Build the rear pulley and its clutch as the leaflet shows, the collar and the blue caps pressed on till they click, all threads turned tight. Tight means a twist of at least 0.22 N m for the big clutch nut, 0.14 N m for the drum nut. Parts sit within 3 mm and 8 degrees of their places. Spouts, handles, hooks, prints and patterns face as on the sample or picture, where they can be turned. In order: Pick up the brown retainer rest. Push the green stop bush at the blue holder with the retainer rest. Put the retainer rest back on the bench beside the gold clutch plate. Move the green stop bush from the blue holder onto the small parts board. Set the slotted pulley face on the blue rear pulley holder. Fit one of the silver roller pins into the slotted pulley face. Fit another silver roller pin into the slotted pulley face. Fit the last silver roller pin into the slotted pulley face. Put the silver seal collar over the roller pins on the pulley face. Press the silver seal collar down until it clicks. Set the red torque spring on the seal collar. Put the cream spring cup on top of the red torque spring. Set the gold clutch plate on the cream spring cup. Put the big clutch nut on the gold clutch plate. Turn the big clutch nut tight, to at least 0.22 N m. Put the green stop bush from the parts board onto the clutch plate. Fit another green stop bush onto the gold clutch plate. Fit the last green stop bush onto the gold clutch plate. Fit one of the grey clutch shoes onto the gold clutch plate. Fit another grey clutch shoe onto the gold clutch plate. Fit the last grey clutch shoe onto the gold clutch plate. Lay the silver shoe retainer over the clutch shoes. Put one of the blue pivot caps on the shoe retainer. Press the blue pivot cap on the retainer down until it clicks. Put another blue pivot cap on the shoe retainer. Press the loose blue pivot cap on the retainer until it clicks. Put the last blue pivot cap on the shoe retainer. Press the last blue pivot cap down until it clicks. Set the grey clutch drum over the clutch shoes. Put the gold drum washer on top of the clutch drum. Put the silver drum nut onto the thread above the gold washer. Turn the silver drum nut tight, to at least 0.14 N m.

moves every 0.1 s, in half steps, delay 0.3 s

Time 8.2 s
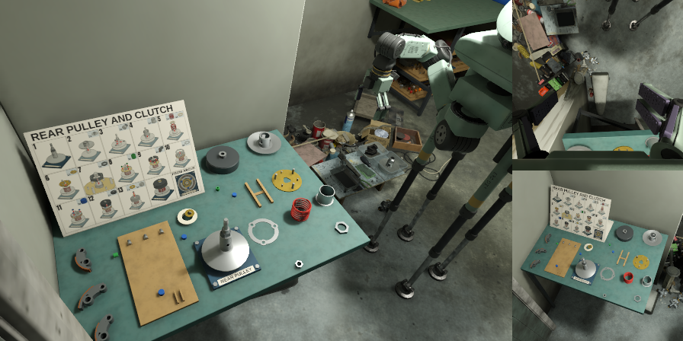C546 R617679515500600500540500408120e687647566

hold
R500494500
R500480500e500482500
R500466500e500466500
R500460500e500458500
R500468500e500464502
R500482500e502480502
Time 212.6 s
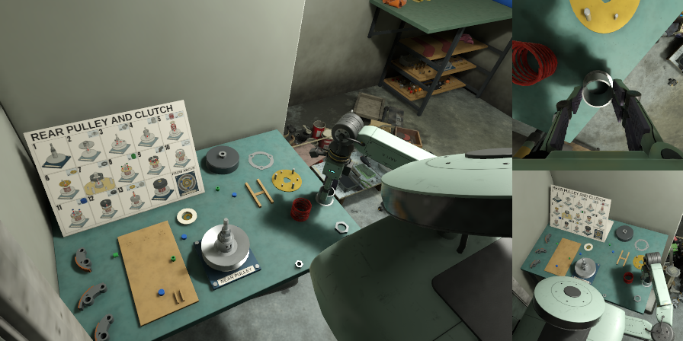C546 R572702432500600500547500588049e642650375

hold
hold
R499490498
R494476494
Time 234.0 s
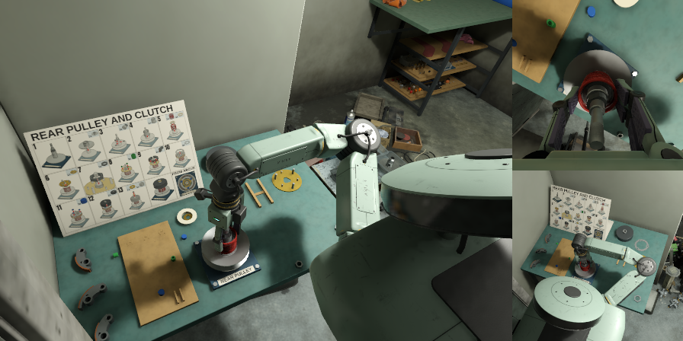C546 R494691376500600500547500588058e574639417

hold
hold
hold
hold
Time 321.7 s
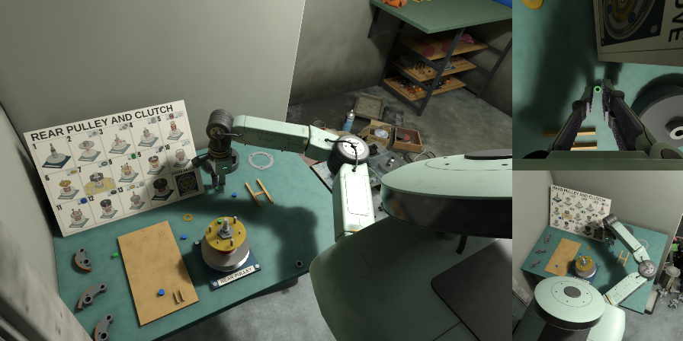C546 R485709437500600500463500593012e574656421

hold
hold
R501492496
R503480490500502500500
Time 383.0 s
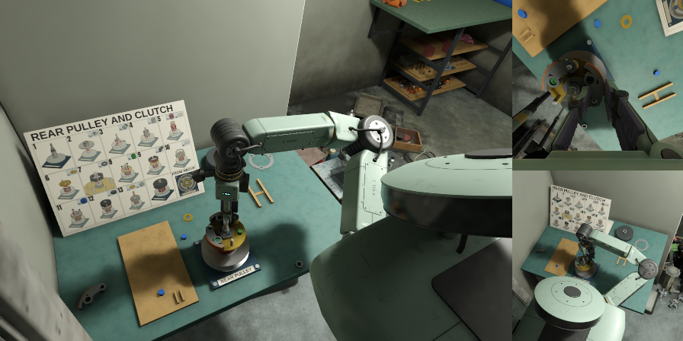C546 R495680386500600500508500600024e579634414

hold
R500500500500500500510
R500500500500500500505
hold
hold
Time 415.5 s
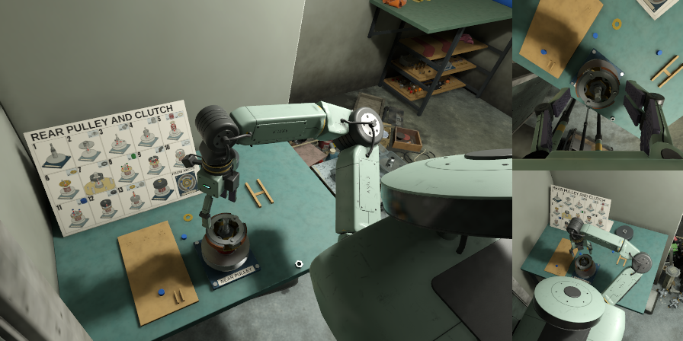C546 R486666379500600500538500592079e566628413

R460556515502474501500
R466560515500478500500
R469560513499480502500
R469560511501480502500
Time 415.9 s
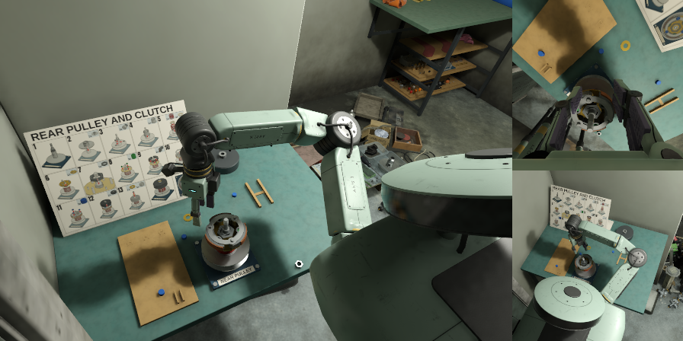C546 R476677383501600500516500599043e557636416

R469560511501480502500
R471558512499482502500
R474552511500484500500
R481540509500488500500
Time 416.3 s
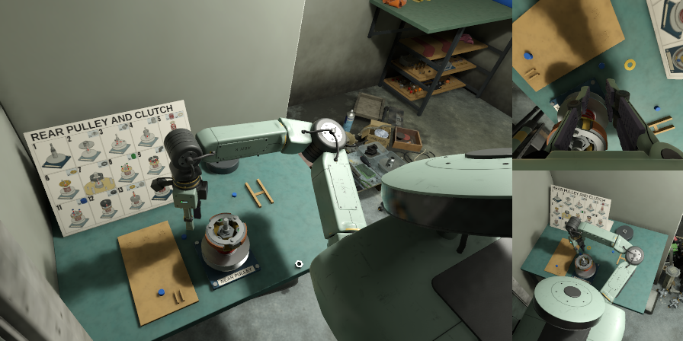C546 R469690386500600500500500600027e551644418

R488526505502492501500
R495512503
R498502499500498500500
hold
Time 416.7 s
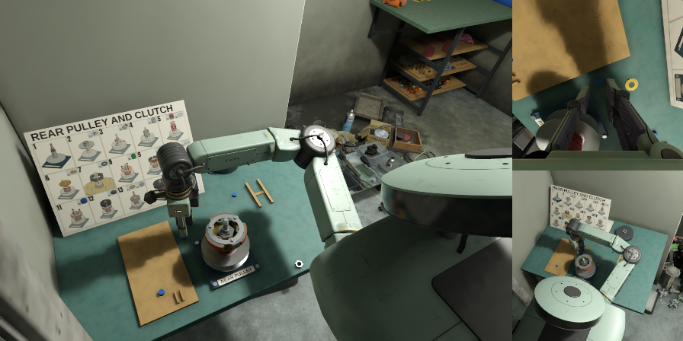C546 R464700389501600500489500599027e548649419

hold
hold
hold
hold
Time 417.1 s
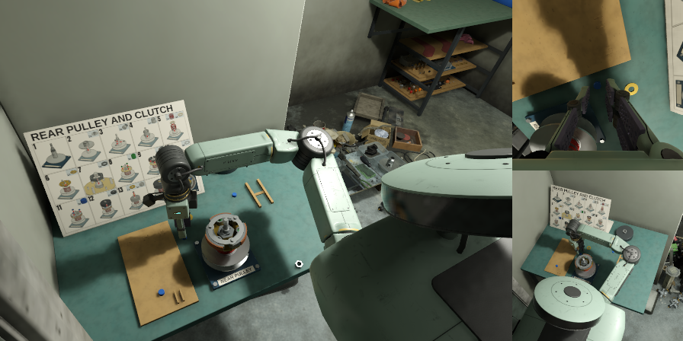C546 R463701389500600500488500599027e547649419

R500508500
R502518501499500502500
R502528499
R502532499
R501524498
R500514500
hold
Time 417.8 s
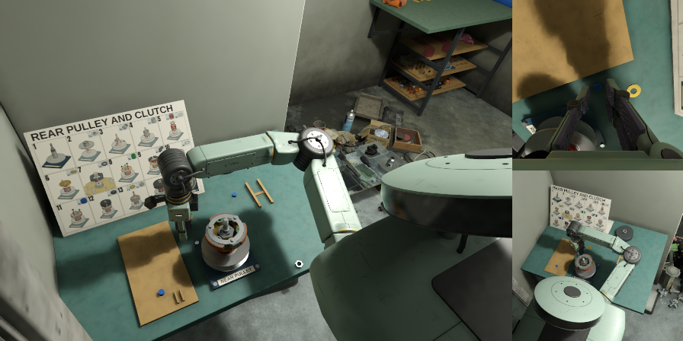C546 R464706388500600500488500599027e548652420

R500502500500502500500
R500500500500502500473
hold
hold
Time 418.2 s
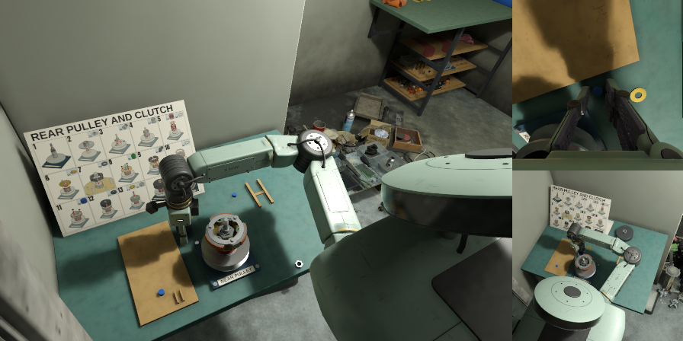C546 R464709388500600500488500599027e548653420

hold
hold
hold
hold
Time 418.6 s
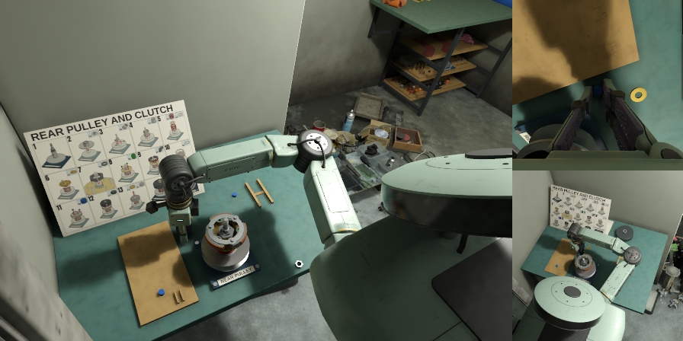C546 R464709388500600500488500599014e548653420

hold
hold
hold
R501490498
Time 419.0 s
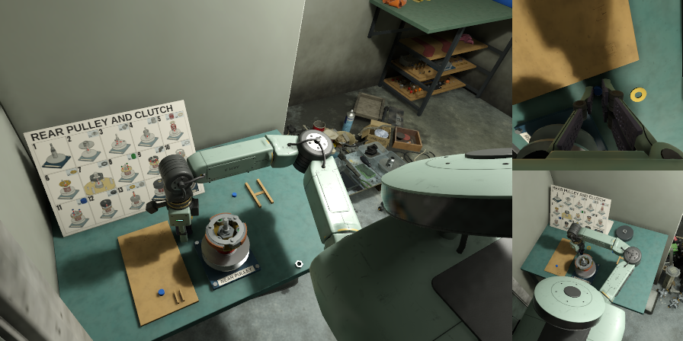C546 R464709388500600500488500599013e548653420

R505474497500498500500
R515452492
R523432486500498500500e516474496
R532416483500496500500
R540410479498494499500
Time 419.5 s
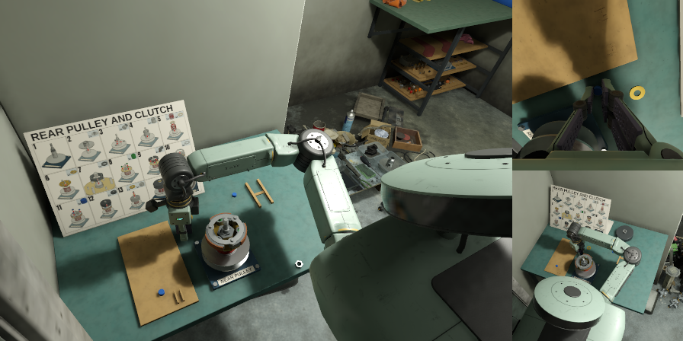C546 R464705388500600500488500599013e550650419

R543408476499494498500
R544416474499496498500
R549434471501494498500
R551458472501494498500
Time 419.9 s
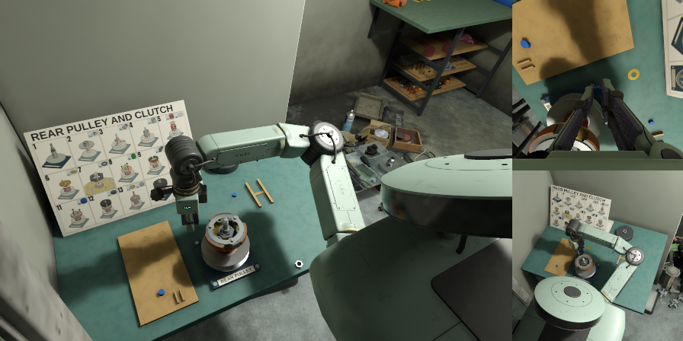C546 R472686384499600500484500599013e555641418

R538484478498496499500
R523502486498496499500
R511506493
hold
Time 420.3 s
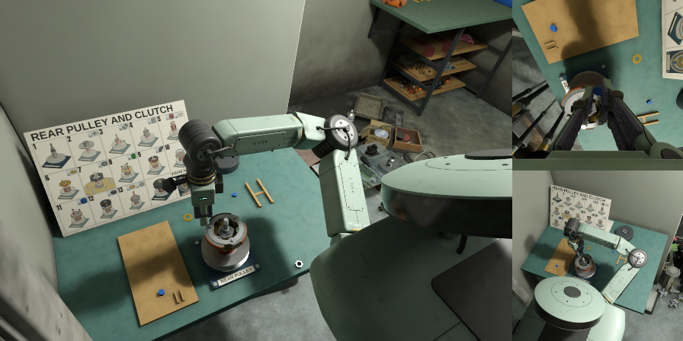C546 R482673378499600501481499598013e561637417

hold
hold
hold
hold
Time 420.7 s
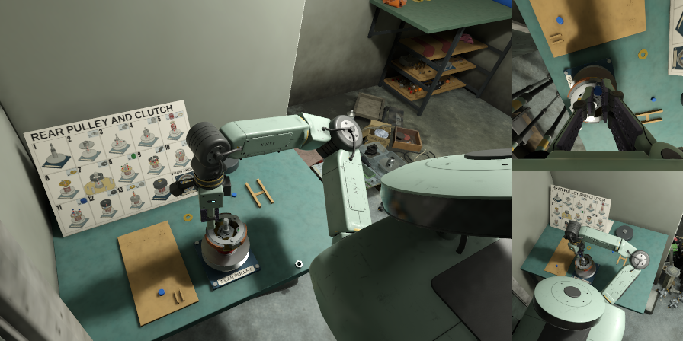C546 R484674376499600500479500598013e562637417

hold
R500502500
R500504500501500498500
R500508500
R500510500
R500510500
R500508500
R500506500
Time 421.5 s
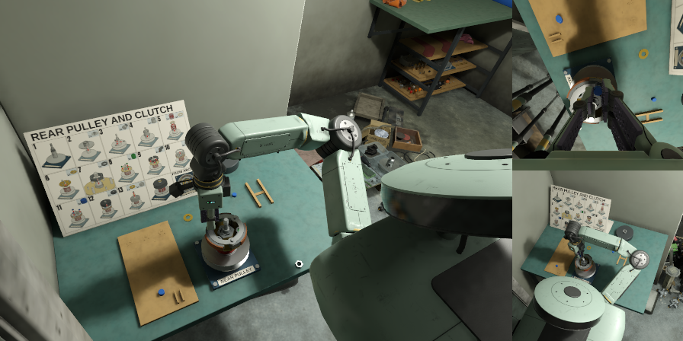C546 R484675376500600500479500598013e562637417

hold
hold
R500506500
R500510500
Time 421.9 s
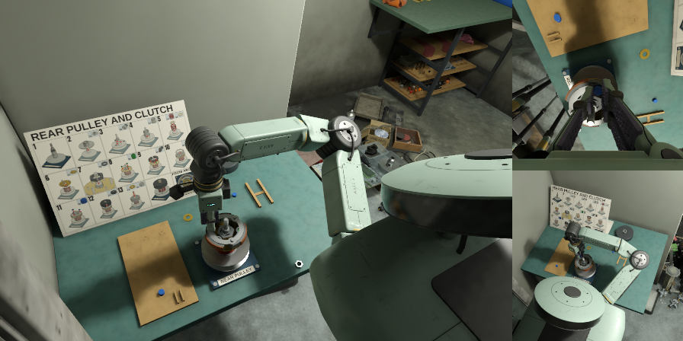C546 R484677376500600500479500598013e562638417

R500512500
R500514500
hold
hold
R500512500
R500508500
R500504500
R500502500
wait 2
R500502500500500500510
R500502500500500500508
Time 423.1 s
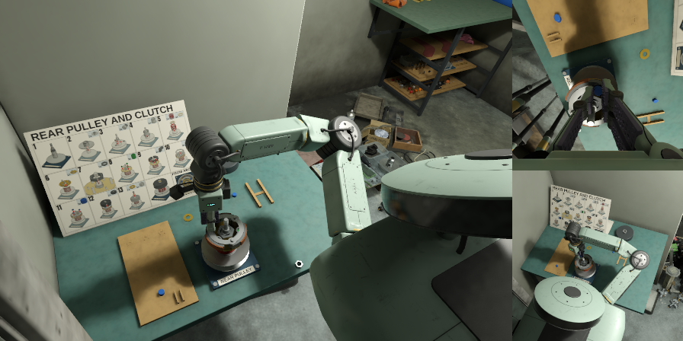C546 R484677376500600500479500598013e562638417

hold
hold
hold
hold
R500494500
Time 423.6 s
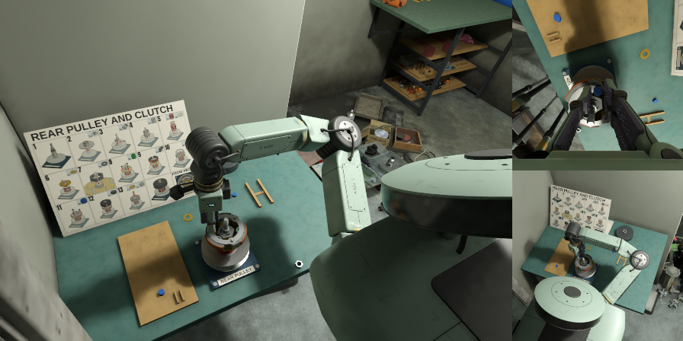C546 R484677376500600500479500598021e562638417

R499488502500500500479
R499488504
R498492506
hold
hold
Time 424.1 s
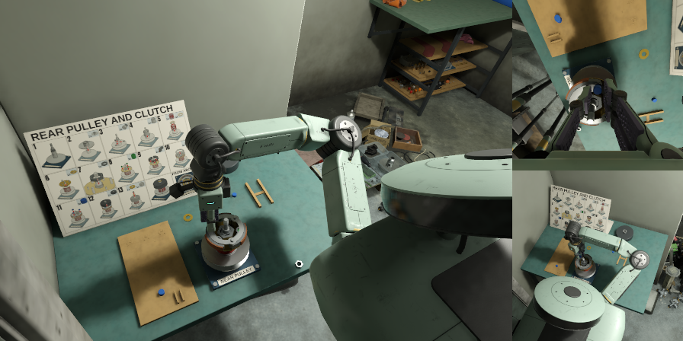C546 R484675377500600500479500598016e562637417

hold
hold
hold
R500504500
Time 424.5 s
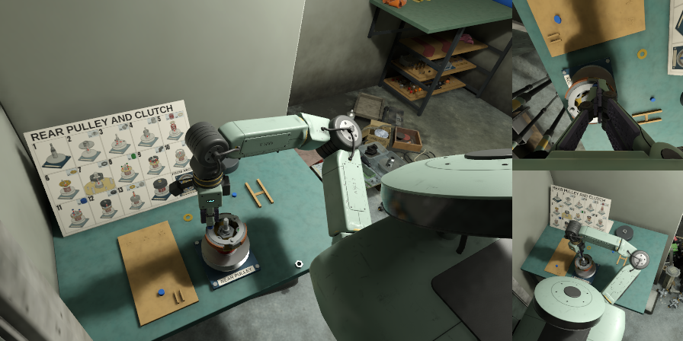C546 R484675377500600500479500598000e562637417

R500508500
R500510500
R500512500
R500512500
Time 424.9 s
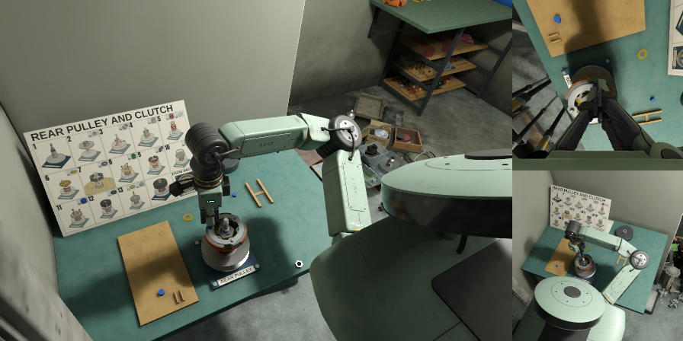C546 R484676377500600500479500598000e562638417

R500516500
R500518500
hold
hold
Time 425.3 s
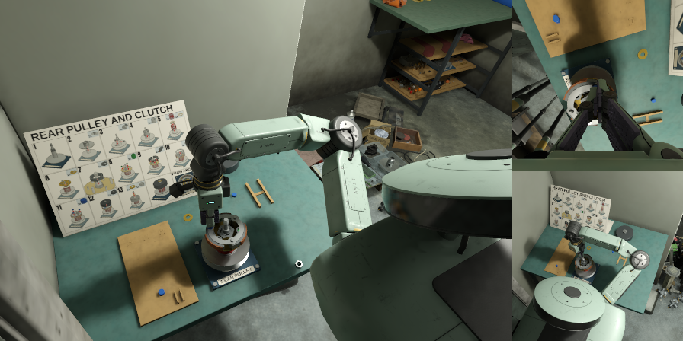C546 R484676377500600500479500598000e562638417

R500522500
R500526500
R501526498
hold
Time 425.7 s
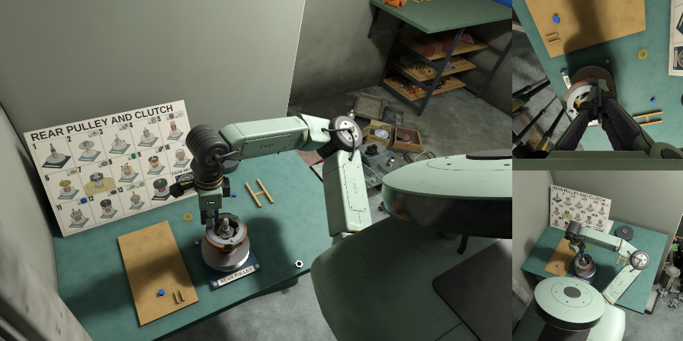C546 R484676377500600500479499598000e562638417

hold
R500522500499500498500
R500518500
R500504500
R501488498501500498520
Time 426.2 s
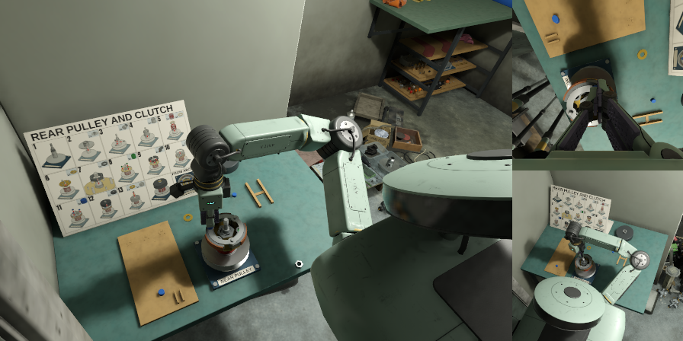C546 R484676377499600501480499598000e562638417

R500462500500500500500
R501440498
R495440494e486474490
R488456486e476480490
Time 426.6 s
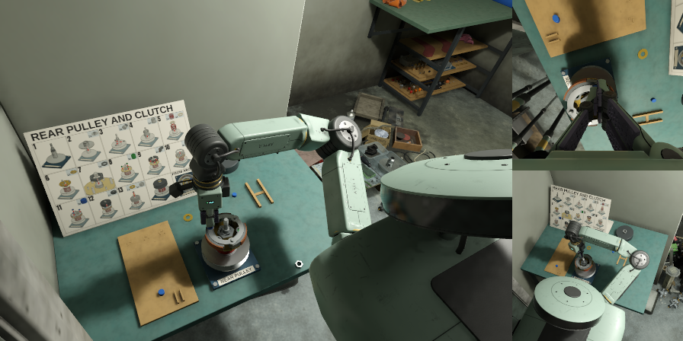C546 R484675377501600500480500598000e562636416

R475494473
R466528462
R458552454
R454564446
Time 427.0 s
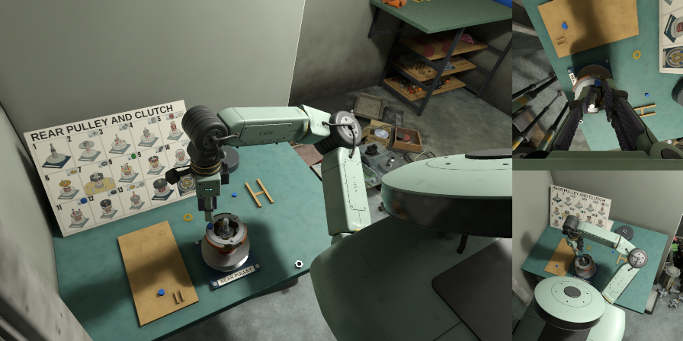C546 R482663375500600500480500598026e557632414

R452570444
R452570445
R453568448
R452570445
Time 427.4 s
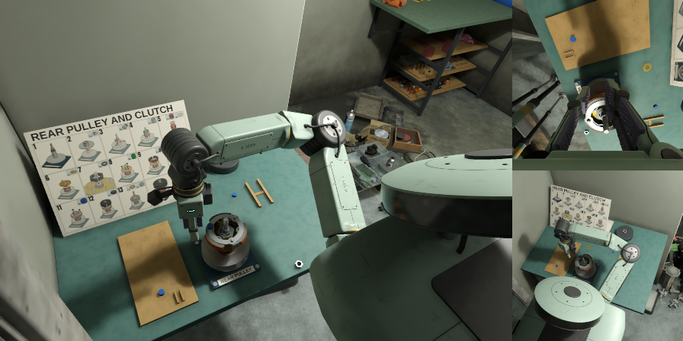C546 R473675364501600500479500598026e544633413

R455566449
R460560452
R469546465
R479528479
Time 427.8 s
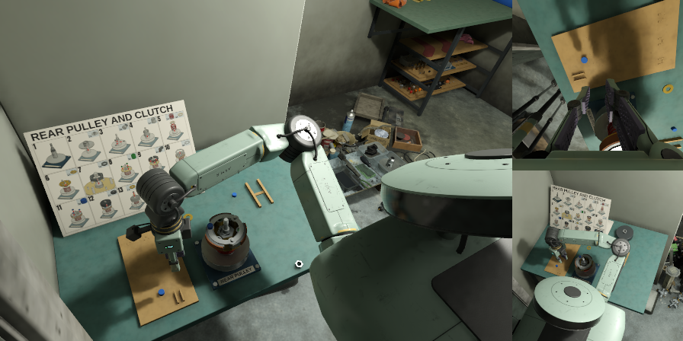C546 R462691352501600500479500598026e530636409

R492512491
R499504498
R500500500
hold
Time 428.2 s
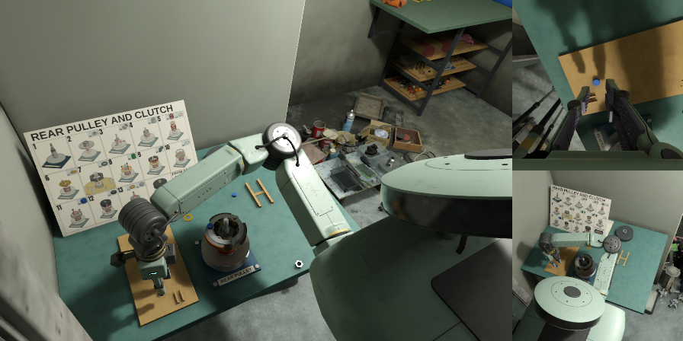C546 R456699346500600500479500598026e523639407

hold
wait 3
R500508500
R500518500
R501528498
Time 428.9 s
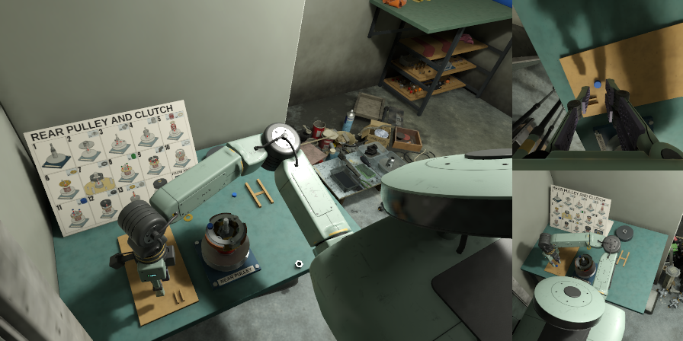C546 R456699346500600500480500598026e523639407

R499532498
R498524499
R500516500
hold
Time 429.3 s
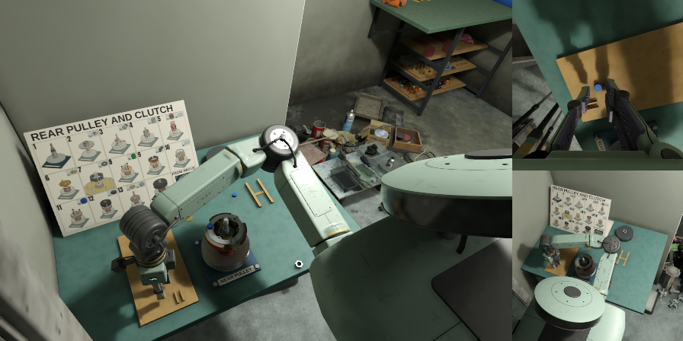C546 R456705345500600500479500598026e522641407

hold
R500500500500500500474
hold
hold
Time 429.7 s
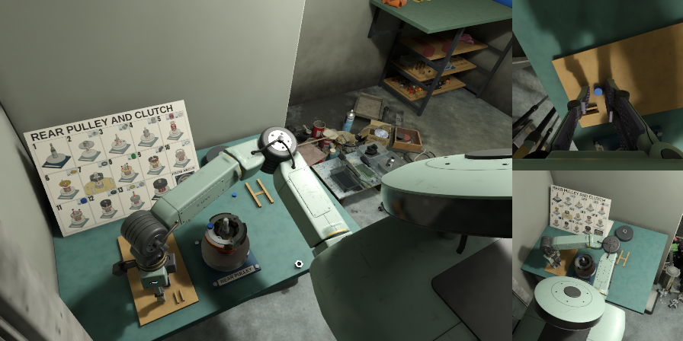C546 R456707345500600500479500598026e522642407

hold
hold
hold
hold
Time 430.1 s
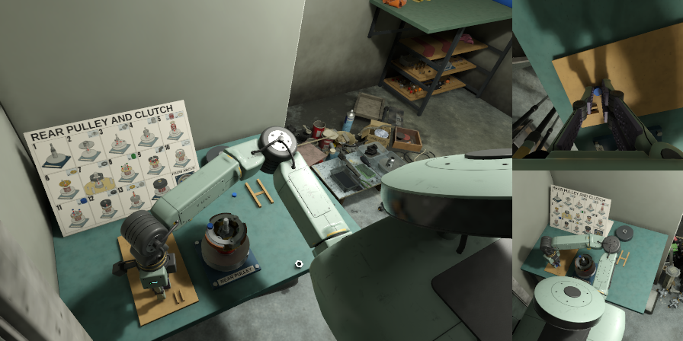C546 R456707345500600500479500598014e522642407

hold
R501492502
R505480504
R518462510
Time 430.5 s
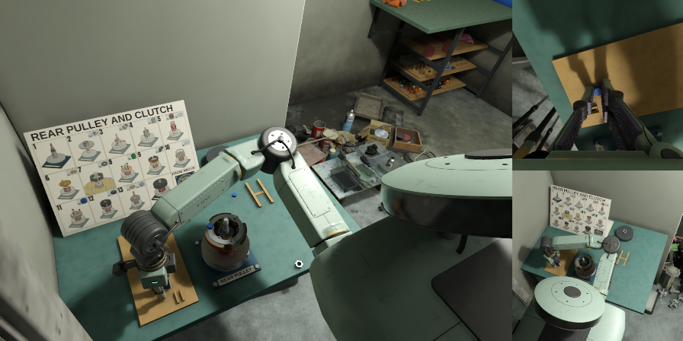C546 R456707345500600500479500598013e522642407

R531448516
R545438522e548480515
R554434527
R560430529
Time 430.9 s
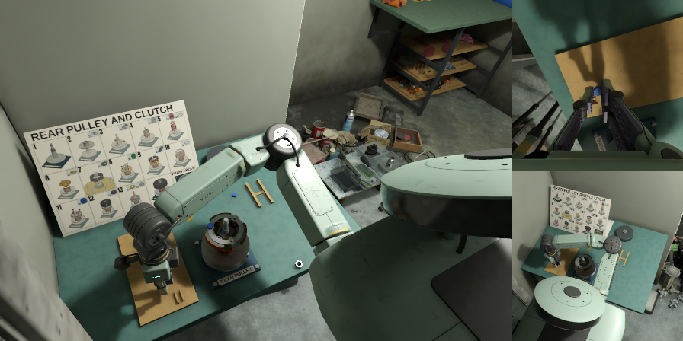C546 R460699347500600500479500598013e527638409

R562430529
R563434532
R567442533
R572456537
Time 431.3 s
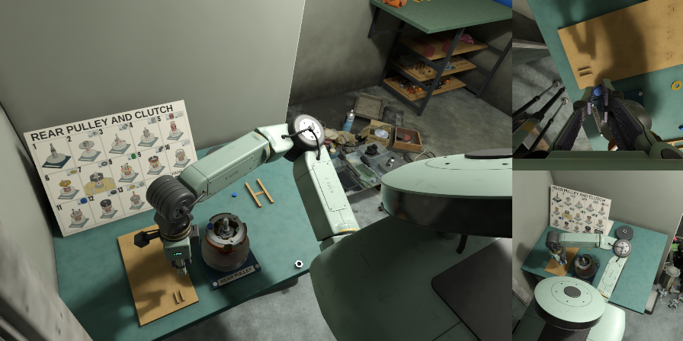C546 R473684354499600500479500598013e541633412

R576470538
R574484537
R565496533e565526512
R544504522
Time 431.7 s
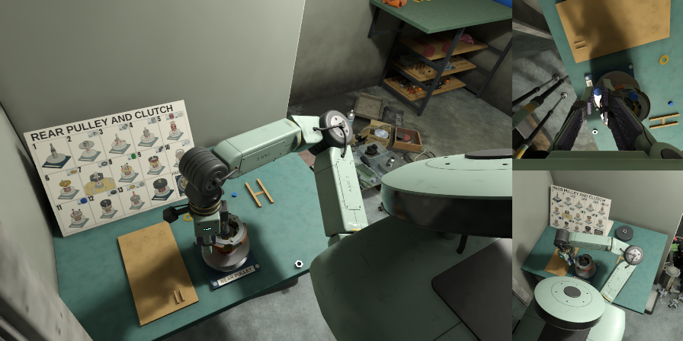C546 R488674361499600500480500598013e559633415

R522508511
R509506505
hold
R500502500
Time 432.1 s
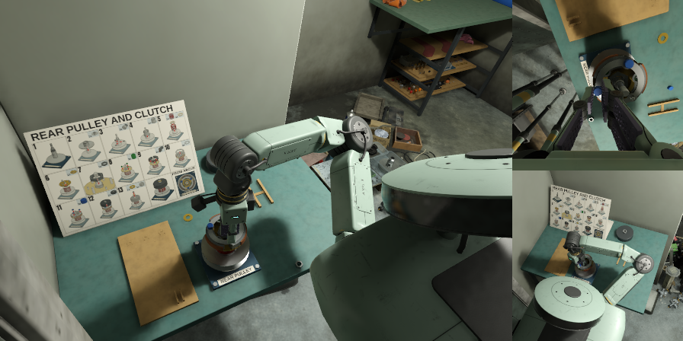C546 R498674366500600500479500598013e569637417

hold
hold
hold
hold
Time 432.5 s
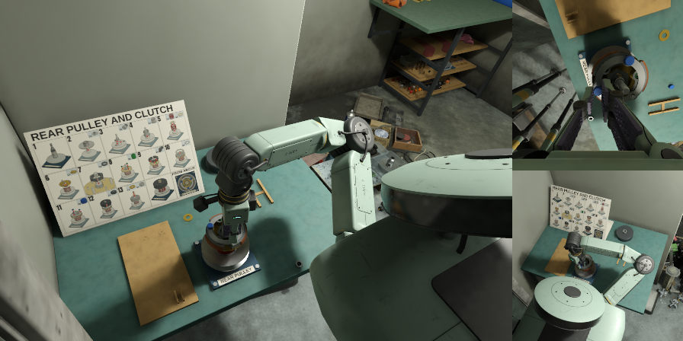C546 R499674367500600500480500598013e570637417

hold
R500502500
R500506500
R499508502
R501510502
R502510501
R500508500
R500506500
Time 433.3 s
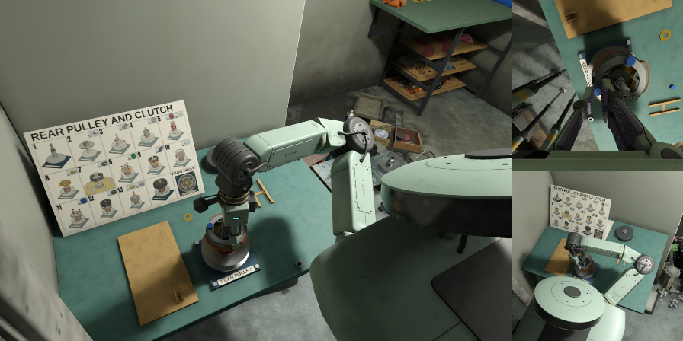C546 R499675367500600500480500598013e570638417

R500504500
hold
hold
R500502500500500500510
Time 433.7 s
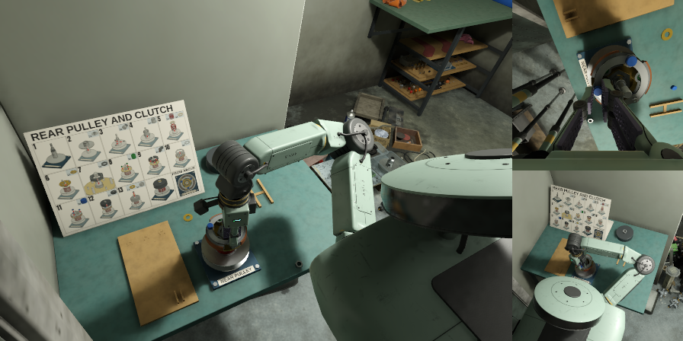C546 R499677367500600500480500598013e570639417

R500502500500500500508
hold
hold
hold
hold
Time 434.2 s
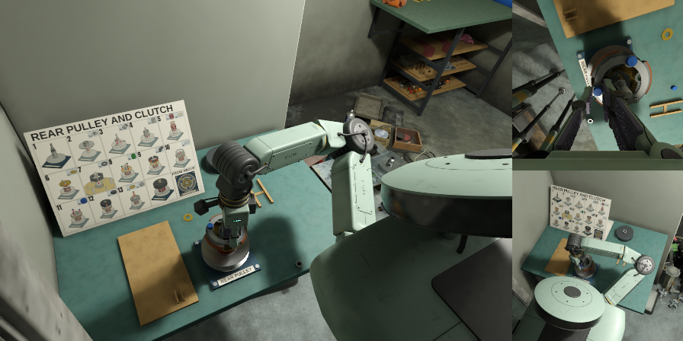C546 R499677367500600500479500598021e570639417

R500494500
R500488500500500500479
R499488502
R498492506
R498494506
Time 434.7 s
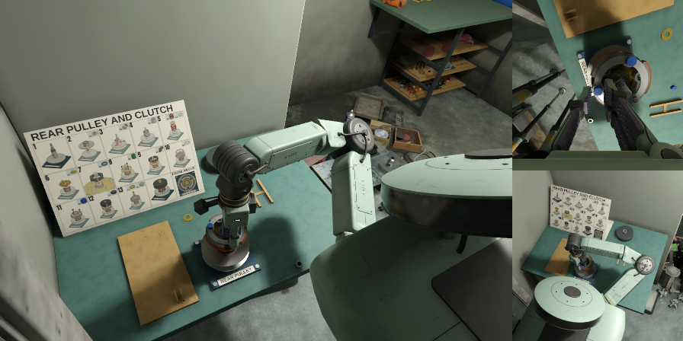C546 R499676367500600500480500598018e570638417

R499498502
hold
hold
hold
